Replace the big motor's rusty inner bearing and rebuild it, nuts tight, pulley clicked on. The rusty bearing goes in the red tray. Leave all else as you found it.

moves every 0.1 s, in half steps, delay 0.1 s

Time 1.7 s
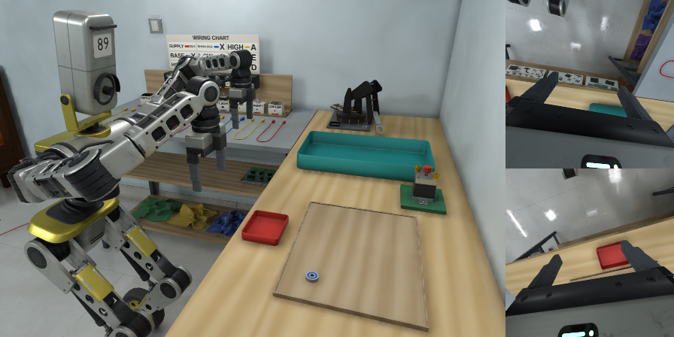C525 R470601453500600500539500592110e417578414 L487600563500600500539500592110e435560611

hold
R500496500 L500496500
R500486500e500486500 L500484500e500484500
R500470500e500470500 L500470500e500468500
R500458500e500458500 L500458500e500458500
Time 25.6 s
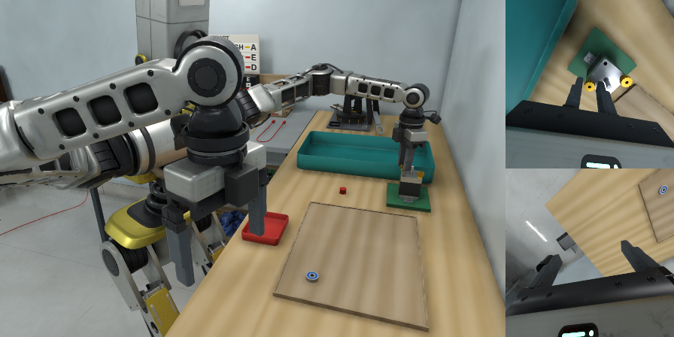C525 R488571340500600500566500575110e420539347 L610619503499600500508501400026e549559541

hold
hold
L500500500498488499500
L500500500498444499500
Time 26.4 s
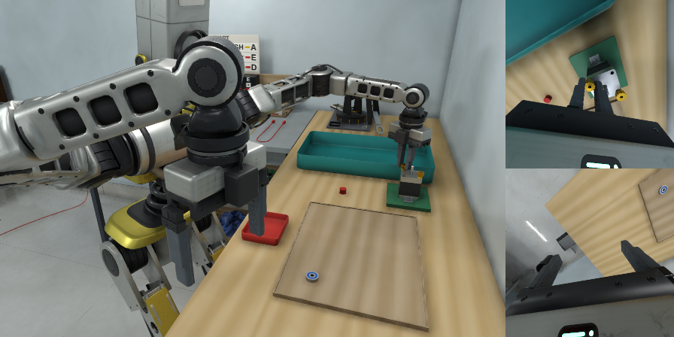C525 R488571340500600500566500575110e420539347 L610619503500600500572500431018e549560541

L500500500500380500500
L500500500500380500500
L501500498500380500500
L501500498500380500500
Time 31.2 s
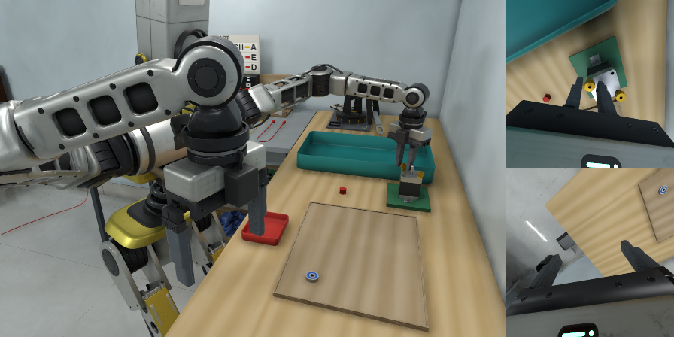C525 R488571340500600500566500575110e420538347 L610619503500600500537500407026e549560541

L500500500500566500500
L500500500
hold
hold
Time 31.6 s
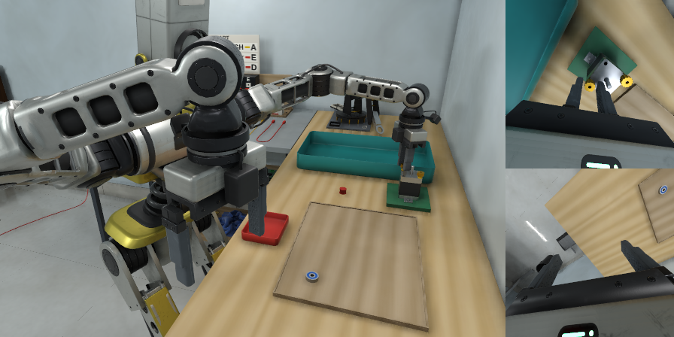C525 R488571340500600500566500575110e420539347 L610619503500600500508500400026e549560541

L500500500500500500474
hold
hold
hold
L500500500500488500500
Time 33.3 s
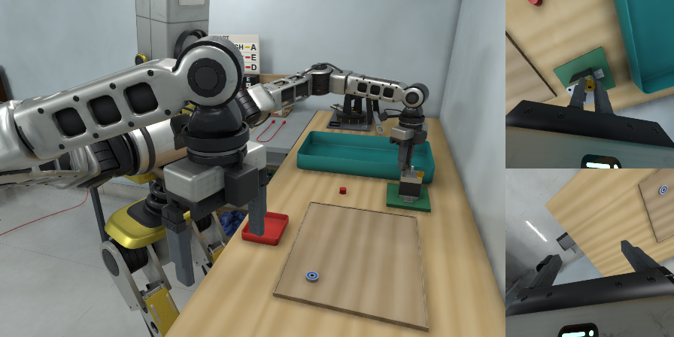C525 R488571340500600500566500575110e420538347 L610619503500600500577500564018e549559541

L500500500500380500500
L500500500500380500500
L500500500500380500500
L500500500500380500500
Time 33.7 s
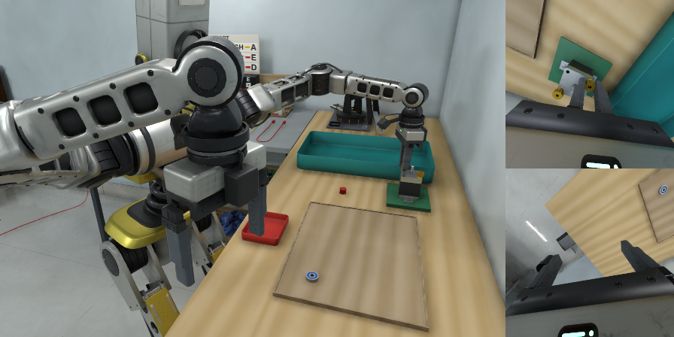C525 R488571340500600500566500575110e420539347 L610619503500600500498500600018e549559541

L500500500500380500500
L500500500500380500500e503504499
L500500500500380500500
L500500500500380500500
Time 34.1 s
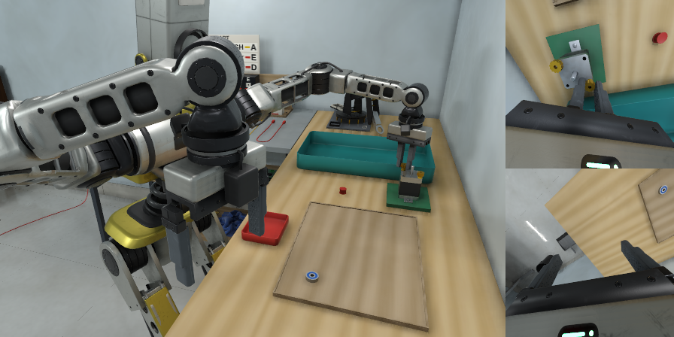C525 R488571340500600500566500575110e420538347 L610619503500600500421500561018e549559541

L500500500500380500500
L500500500500390500500
L500500500500434500500
L500500500500478500500
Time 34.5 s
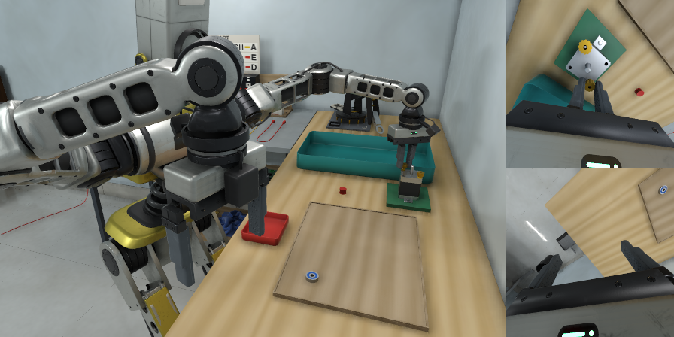C525 R488571340500600500566500575110e420538347 L610619503500600500404500473018e549558541

hold
hold
L500500500500500500514
L500500500500500500508
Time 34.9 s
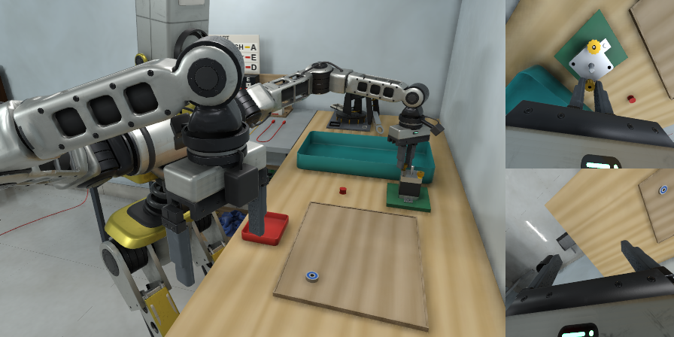C525 R488571340500600500566500575110e420538347 L610619503500600500405500469018e549558541

hold
hold
L500500500500512500500
L500500500500554500500
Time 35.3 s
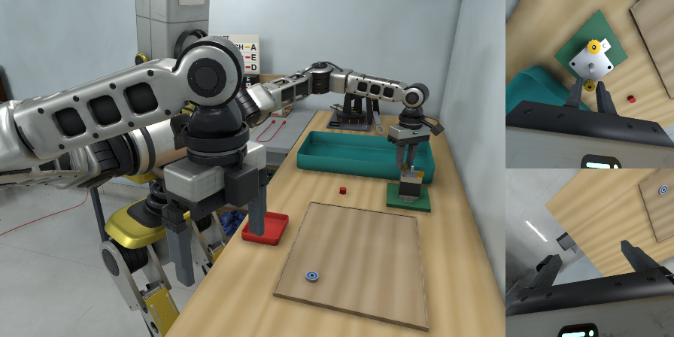C525 R488571340500600500566500575110e420538347 L610619503500600500405500470026e549558541

L500500500500598500500
L500500500500616500500
L500500500500620500500e502508501
L500500500500620500500
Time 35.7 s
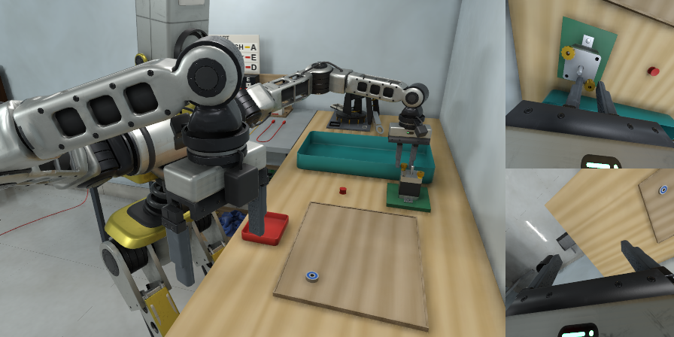C525 R488571340500600500566500575110e420538347 L610619503500600500408500539026e549558541

L500502500500620500500
L502500501500620500500
L500500500500620500500
L500500500500620500500
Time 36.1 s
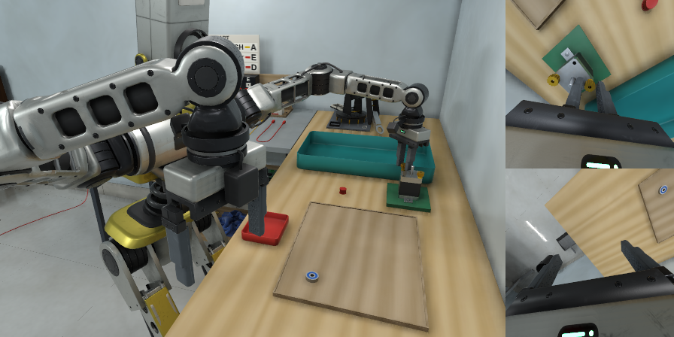C525 R488571340500600500566500575110e420539347 L610619503500600500474500596026e549559541

L500500500500620500500
L500500500500620500500
L500500500500620500500e503506499
L500500500500620500500
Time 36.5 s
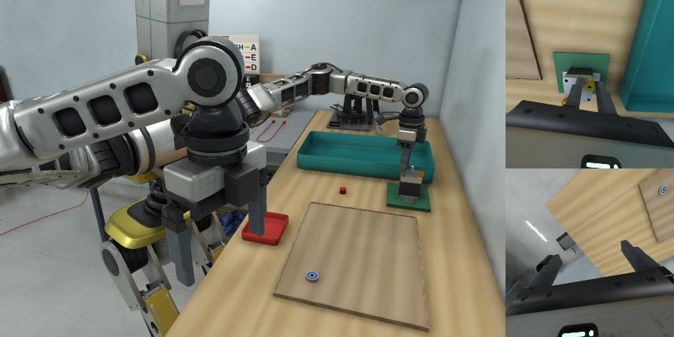C525 R488571340500600500566500575110e420538347 L610619503500600499559500581026e549559541

L500500500502620501500
L500500500500620500500
L500500500500620500500
L500500500500620500500
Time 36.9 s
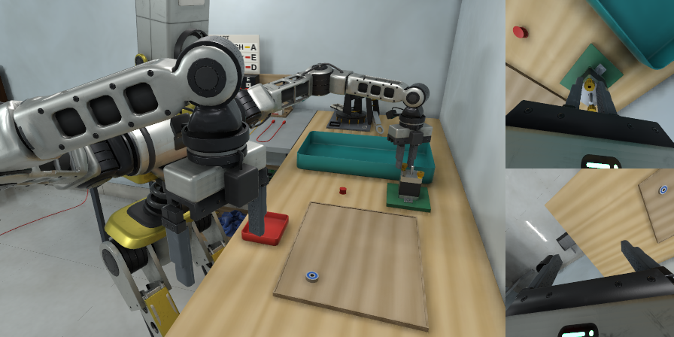C525 R488571340500600500566500575110e420539347 L610619503499600500600501493026e549559541

L500500500501620498500
L500500500500620500500e499506502
L500500500500620500500
L500500500500618500500
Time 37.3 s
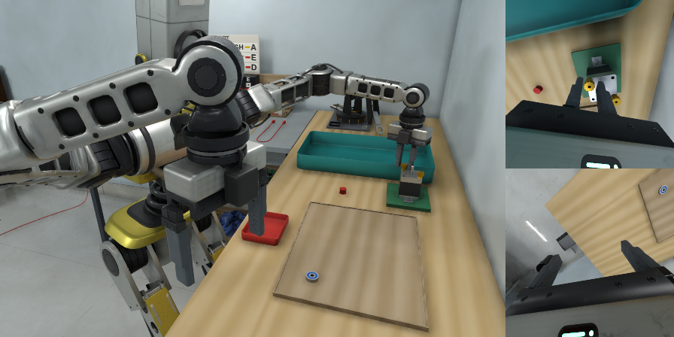C525 R488571340500600500566500575110e420538347 L610619503499600500565500424026e549560541

L500500500500608500500
L500500500500566500500
hold
hold
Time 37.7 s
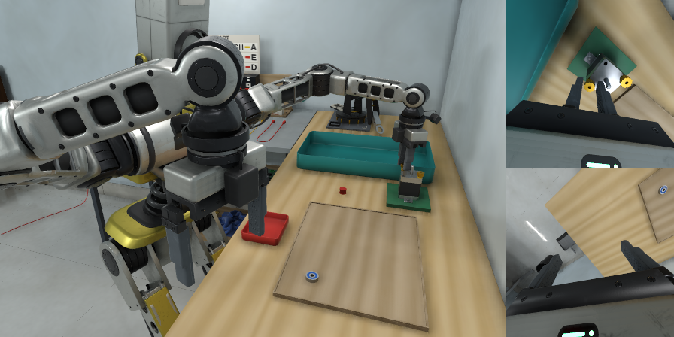C525 R488571340500600500566500575110e420538347 L610619503500600500508500400026e549560541

L500500500500500500474
hold
hold
hold
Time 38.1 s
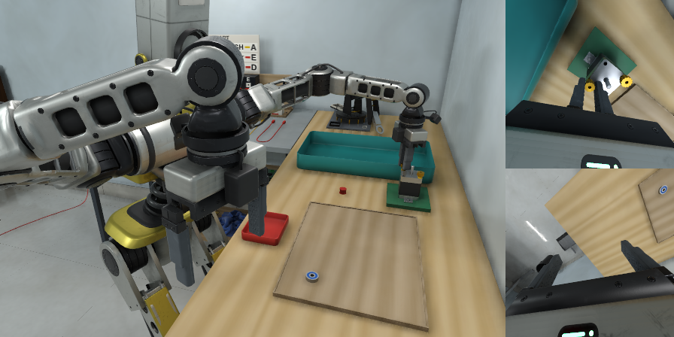C525 R488571340500600500566500575110e420538347 L610619503500600500508500400018e549560541

hold
L500500500500468500500
L500500500500420500500
L500500500500390500500
L500500500500382500500e499506502
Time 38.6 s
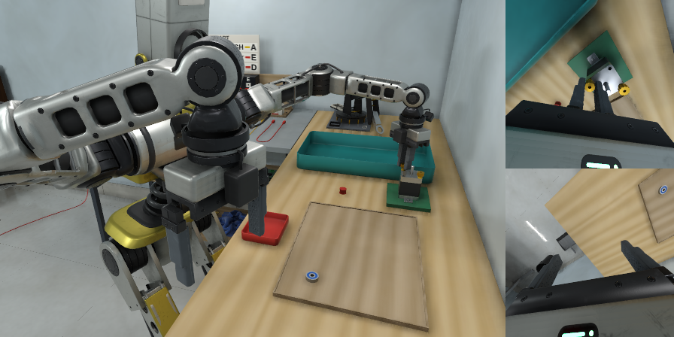C525 R488571340500600500566500575110e420538347 L610619503500600500555500416018e549559541

L500500500500380500500
L500500500500380500500
L501500498500380500500
L501500498500380500500
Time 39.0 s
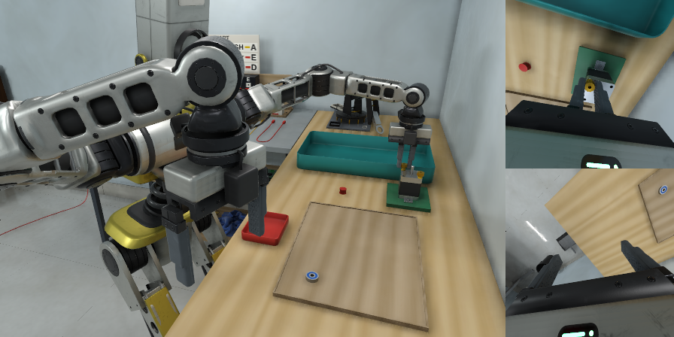C525 R488571340500600500566500575110e420539347 L610619503500600500598500480018e549560541

L501500498500380500500
L501500498500380500500
L501500498500380500500
L501500498500380500500e499504502
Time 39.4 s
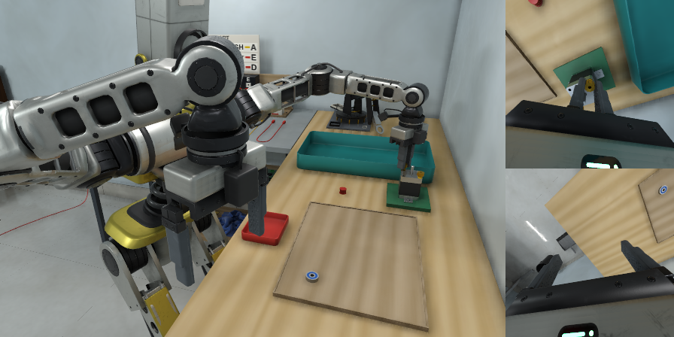C525 R488571340500600500566500575110e420539347 L610619503500600500577500564018e549559541

L503500499500380500500
L503500499500380500500
L503500499500380500500
L503500499500380500500
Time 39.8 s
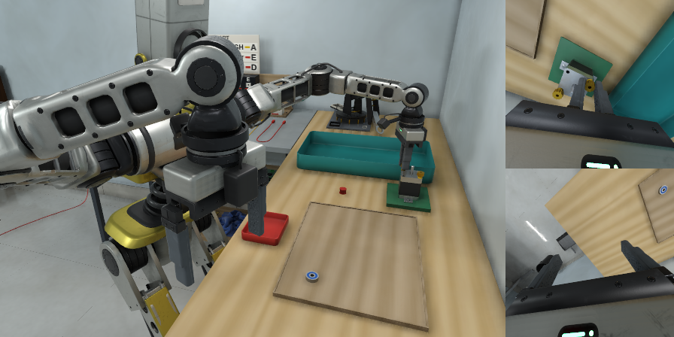C525 R488571340500600500566500575110e420538347 L610619503500600500498500600018e549559541

L502502501500380500500
L502502501500380500500
L502502501500380500500e500502500
L502502501500380500500
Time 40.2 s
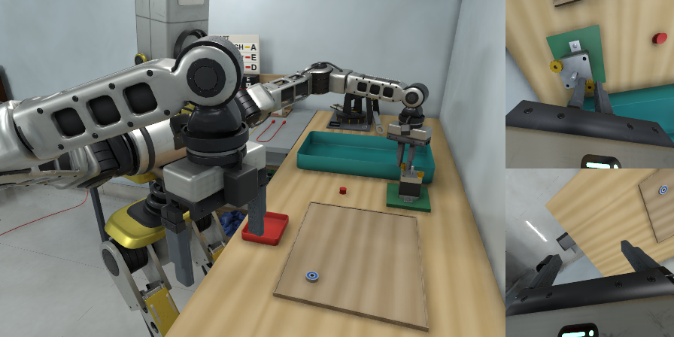C525 R488571340500600500566500575110e420539347 L610619503501600500414501551018e549558541

L500502500500380500500
L500502500500380500500
L500498500500410500500
L500496500500460500500
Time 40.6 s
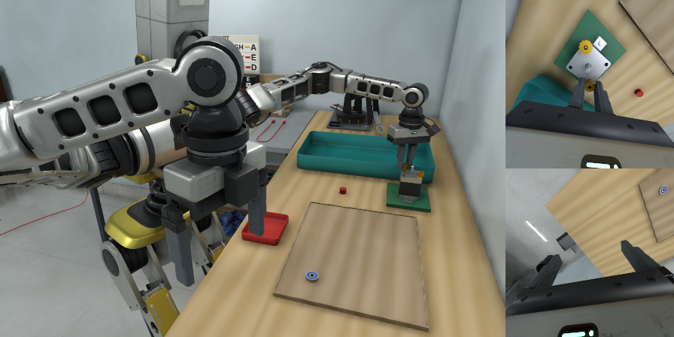C525 R488571340500600500566500575110e420539347 L610619503500600500402500478018e549558541

L500494500
L500496500500500500500
hold
hold
L500490500500520500500
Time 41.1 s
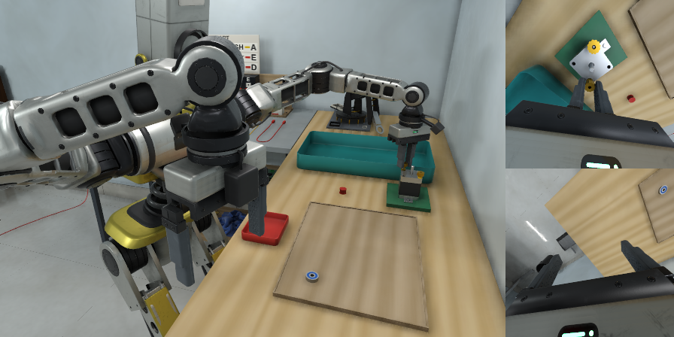C525 R488571340500600500566500575110e420539347 L610618503500600500405500469018e549558541

L500480500500544500500
L497464497500562500500e499500502
L490454492500574500500
L474464479502580501500
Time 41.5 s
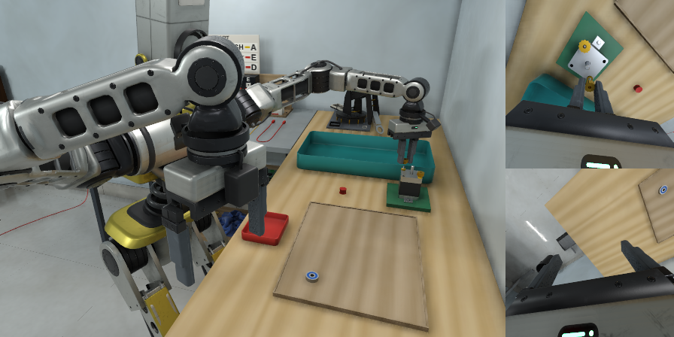C525 R488571340500600500566500575110e420538347 L610612502500600500400500504018e549557541

L455482462502582501500
L439508448499582502500
L429528439499582502500
L426542438500582500500
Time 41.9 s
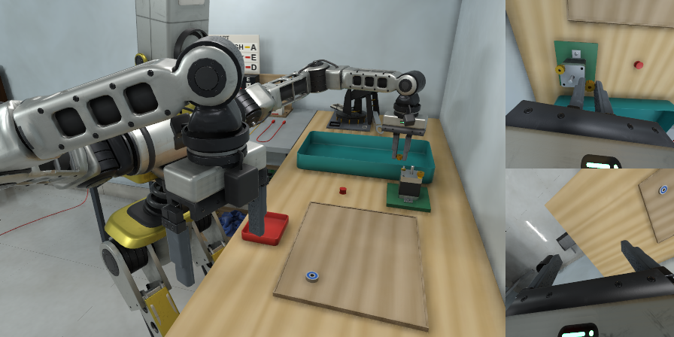C525 R488571340500600500566500575110e420538347 L601610495500600500417500555018e547558543

L426552438499582502500
L428558439499580502500
L429560439499580502500e514502482
L432564443499582502500e517496474
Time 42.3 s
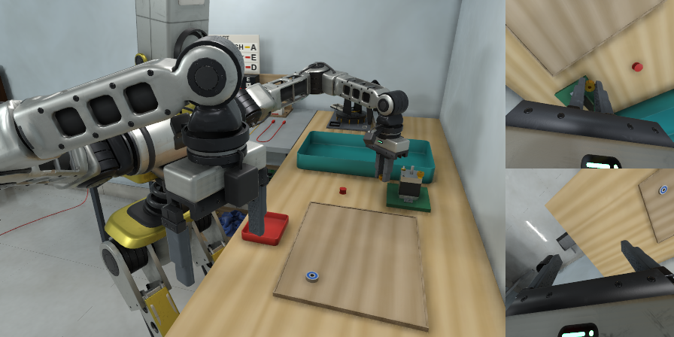C525 R488571340500600500566500575110e420538346 L584622480501600501471500596018e549559541

L437564447499582502500
L449558456498580499500e519480462
L460550465498578499500e518478460
L473538476499562502500e514482469
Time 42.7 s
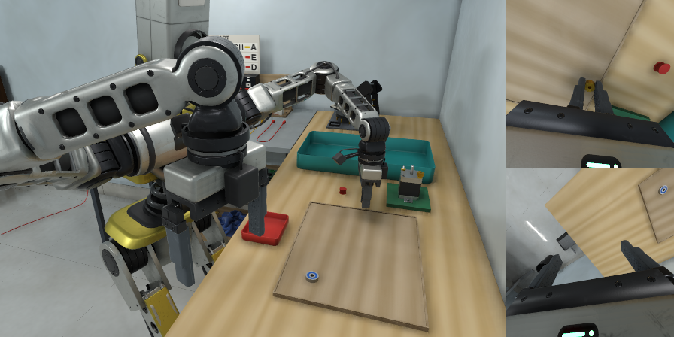C525 R488571340500600500566500575110e420539347 L572634470500600501525499597018e552556535

L484528487499542502500e510488476
L493516495500522500500e504486484
L498506499500508500500e501492492
hold
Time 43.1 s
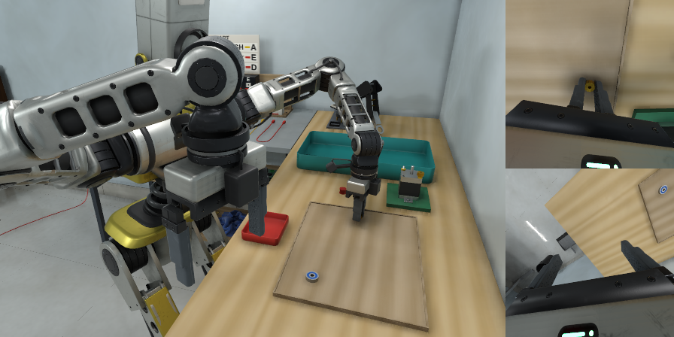C525 R488571340500600500566500575110e420539347 L568640467500600500556500583018e555552529

hold
hold
L502500501500500500515
L502500501500500500508
hold
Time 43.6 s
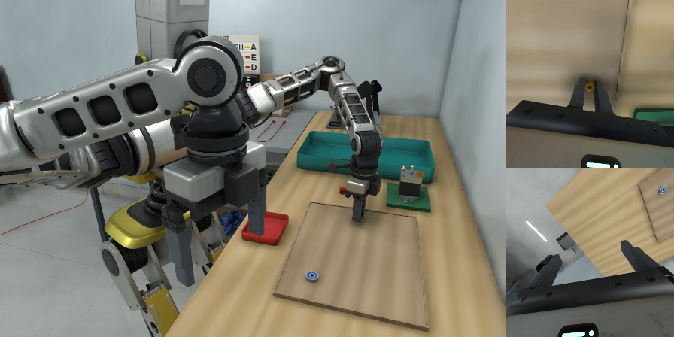C525 R488571340500600500566500575110e420539347 L568640467500600500557500582020e554552529

hold
L500494500501510498500
L500482500501530498500
L506462502500552500500
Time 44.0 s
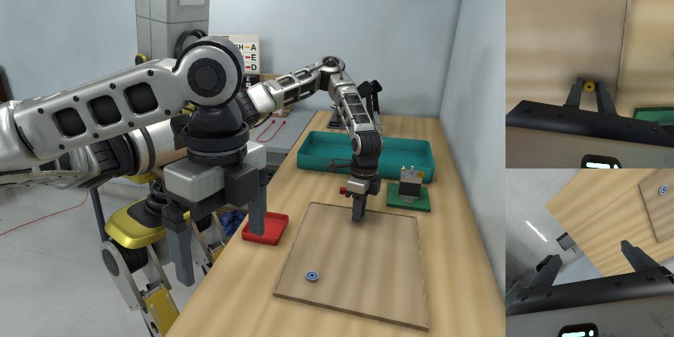C525 R488571340500600500566500575110e420539347 L568640467500600500559500581026e554552529

L515440506500570500500
L532428513500580500500
L551428523500582500500e486508529
L567436531500582500500
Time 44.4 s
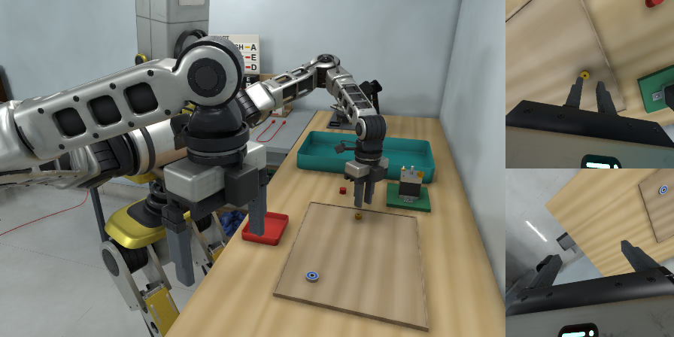C525 R488571340500600500566500575110e420539347 L572628468501600500590499544026e552551534

L578446536500582500500
L585454536500582500500
L586462539502584501500
L588470539503584499500
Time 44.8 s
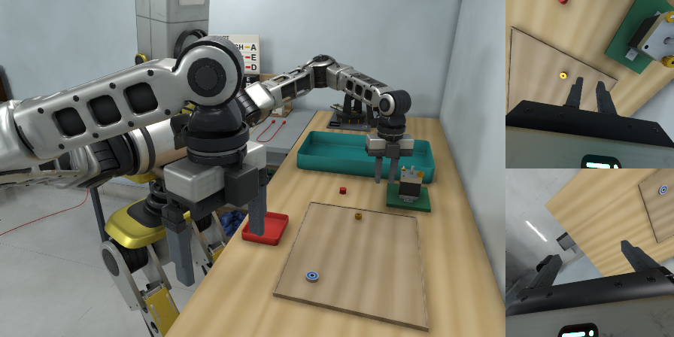C525 R488571340500600500566500575110e420538347 L588615475500600499599500484026e550552537

L591476541501584498500
L588488539501582498500
L582502537501582498500
L564518528501584498500
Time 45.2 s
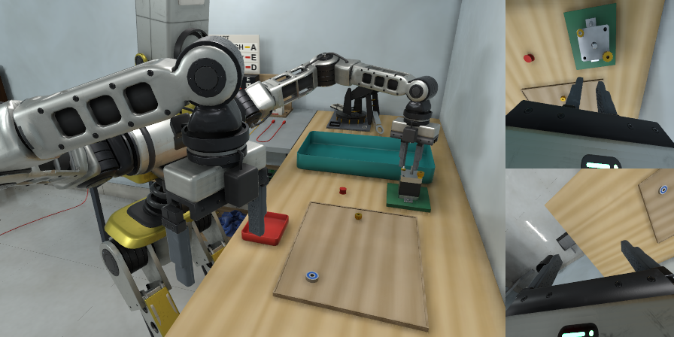C525 R488571340500600500566500575110e420538346 L607610484499600499571500430026e553550531

L541534516501584498500
L520540508500574500500
L507534503498554499500
L502522501499532497500e500500500
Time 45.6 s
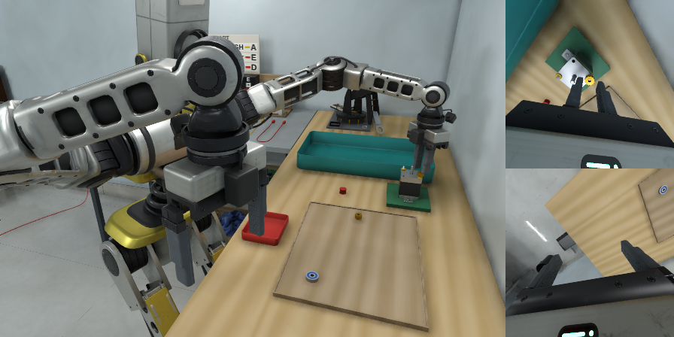C525 R488571340500600500566500575110e420538346 L617616489499600500520500402026e556552526

L500512500501514498500e498496499
hold
hold
L500500500500500500500
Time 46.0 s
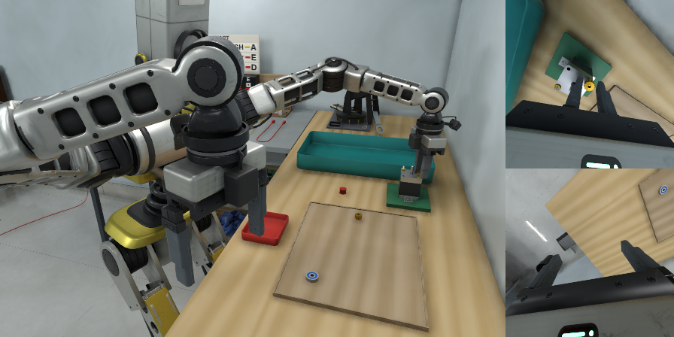C525 R488571340500600500566500575110e420538347 L617619489499600500505500400026e556552525

hold
hold
L500500500500500500474
hold
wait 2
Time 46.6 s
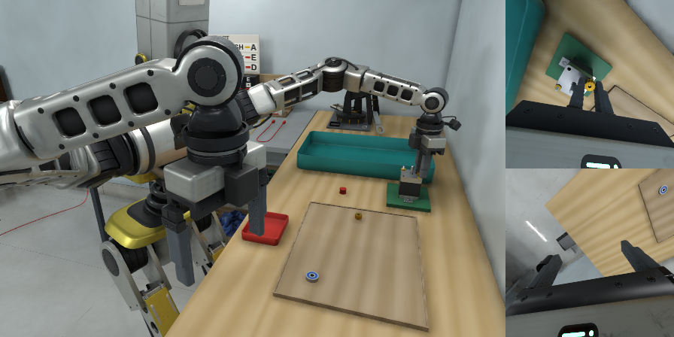C525 R488571340500600500566500575110e420538347 L617619489499600500505500400018e556552526

L500500500500474500500
L500500500500426500500
L500500500500392500500
L500500500500380500500
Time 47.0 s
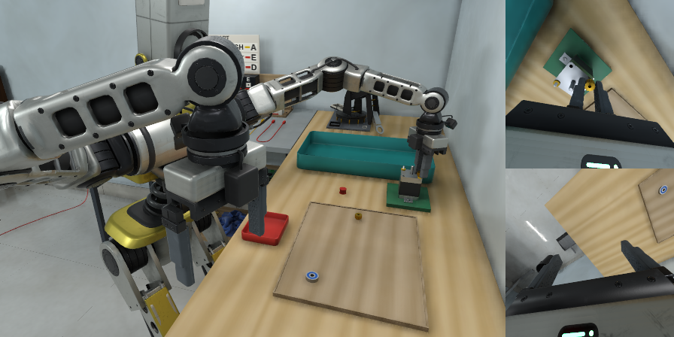C525 R488571340500600500566500575110e420538347 L617619489500600500529500404018e556552525

L501500498500380500500
L501500498500380500500
L500500500500380500500
L500500500500380500500
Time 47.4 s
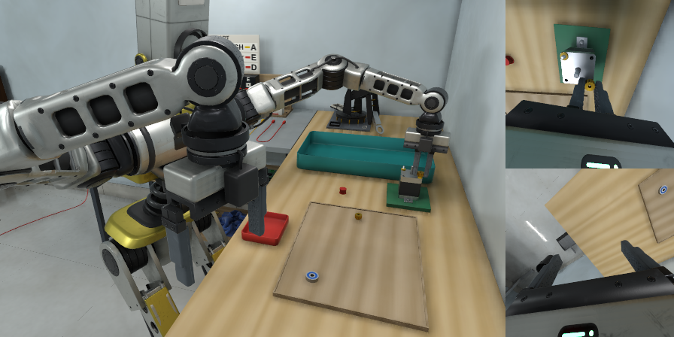C525 R488571340500600500566500575110e420538347 L617619489500600500593500463018e556550525

L500500500500380500500
L500500500500380500500
L500500500500380500500
L500500500500380500500
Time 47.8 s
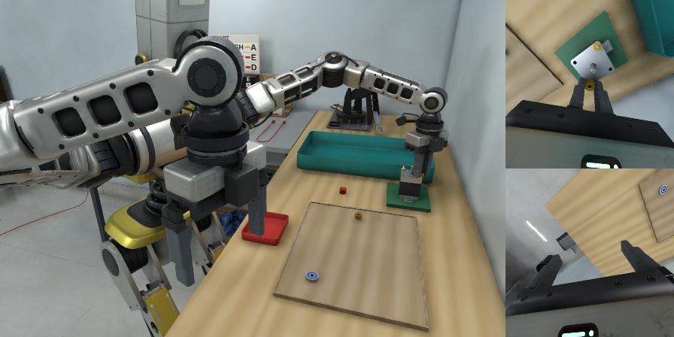C525 R488571340500600500566500575110e420538347 L617619489500600500581500559018e556548524

L500500500500380500500
L500500500500380500500
L500500500500380500500
L500500500500380500500
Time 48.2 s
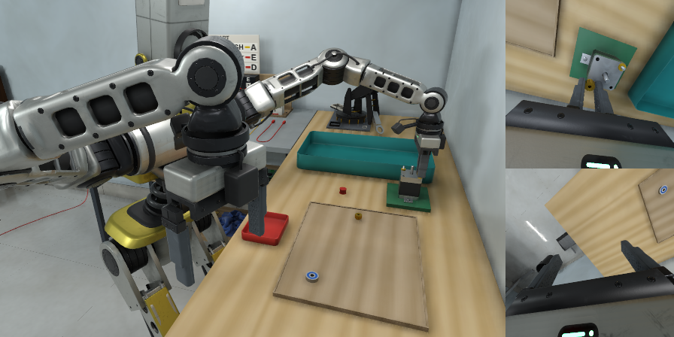C525 R488571340500600500566500575110e420538347 L617619489501600500504500600018e555545522

L500500500500380500500e499482482
L500500500500380500500
L500500500500380500500
L500502500500380500500
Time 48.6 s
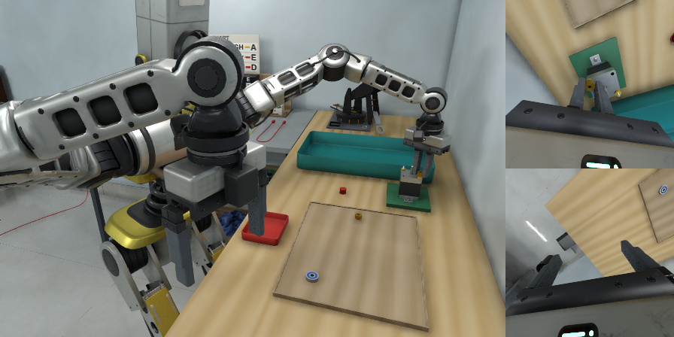C525 R488571340500600500566500575110e420539347 L617619489500600500432500573018e555542519

L500502500500380500500
L500502500500380500500
L500502500500408500500
L500502500500456500500e502502501
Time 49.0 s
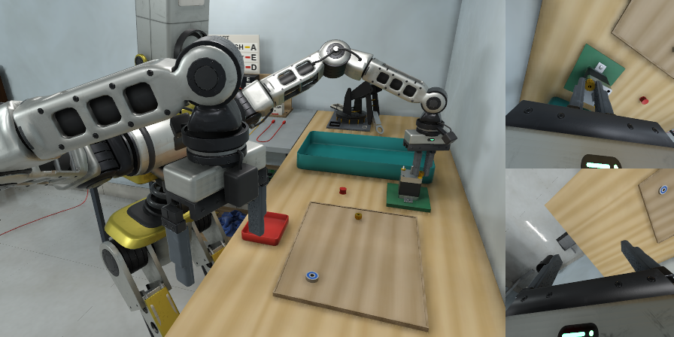C525 R488571340500600500566500575110e420539347 L617619489500600500401500484018e555539515

L500502500500488500500
hold
hold
L500502500500500500514
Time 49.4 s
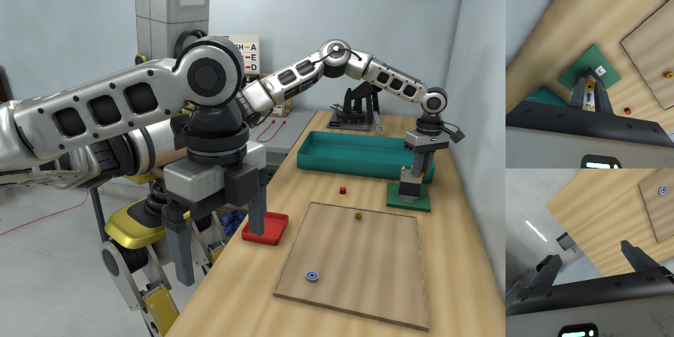C525 R488571340500600500566500575110e420539347 L617619489500600500404500472018e555540516

L500502500500500500508
hold
hold
L500498500500528500500
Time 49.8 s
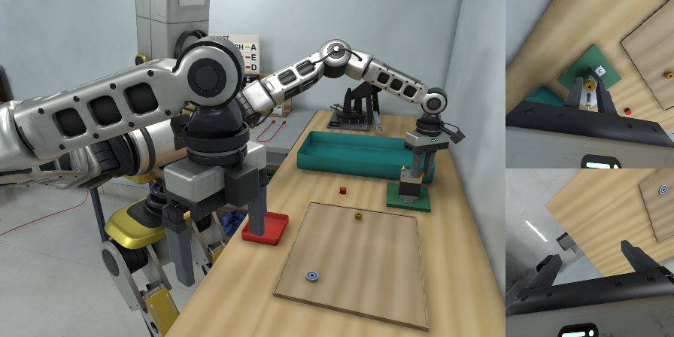C525 R488571340500600500566500575110e420539347 L617619489500600501404500472026e555540516

L500498500500576500500
L500500500500608500500
L500500500500618500500
L500500500500620500500
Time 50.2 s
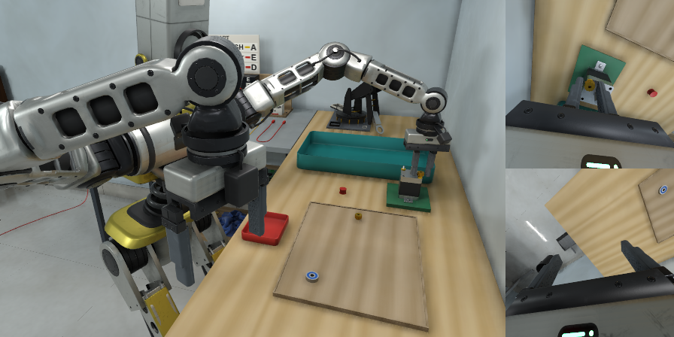C525 R488571340500600500566500575110e420539347 L617619489500600501405500531026e555542518

L500502500500620500500
L500502500500620500500
L502500501500620500500
L500498500500620500500
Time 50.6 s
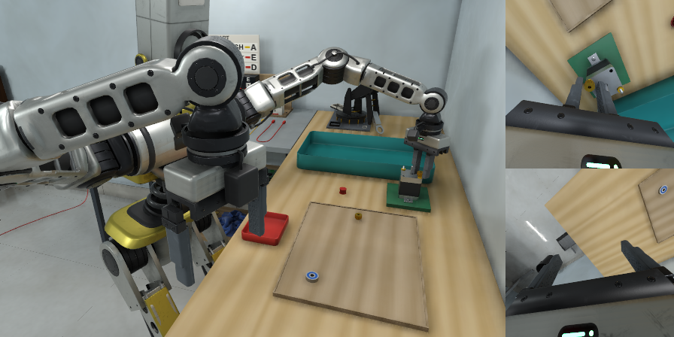C525 R488571340500600500566500575110e420539347 L617619489501600500476500597026e555546523

L500500500500618500500
L501500498500620500500
L500500500500620500500
L500500500500620500500
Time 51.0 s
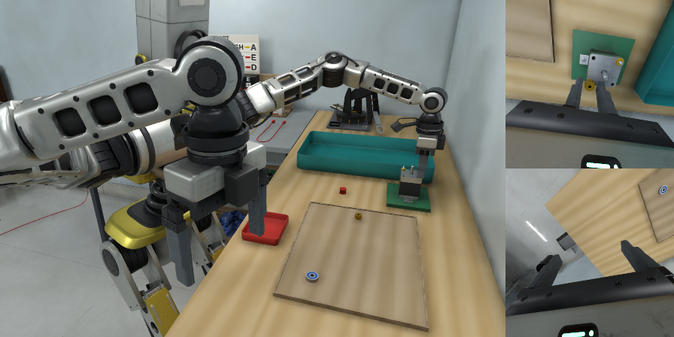C525 R488571340500600500566500575110e420539347 L617619489500600500561500580026e556549524

L500500500500620500500
L500500500501620498500
L500502500501620498500
L500500500500620500500
